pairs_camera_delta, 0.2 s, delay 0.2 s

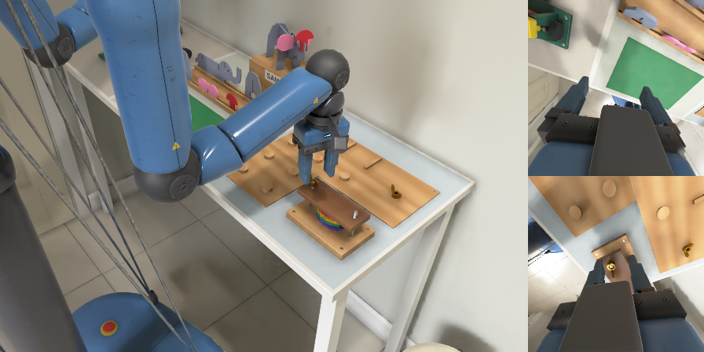R 106 -8 957, -1 76 65, 91 -26 31, 46. L -318 -345 1279, -1 76 65, 81 39 -44, 94. Base. Camera 709, 1 -76 -65

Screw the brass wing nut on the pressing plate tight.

R: position x=+15 y=-16 z=+19 rotation rx=+0.0 ry=+0.0 rz=+0.0 | L: position x=+0 y=+0 z=+0 | base forward=+0 left=+0 turn_left=+0.0
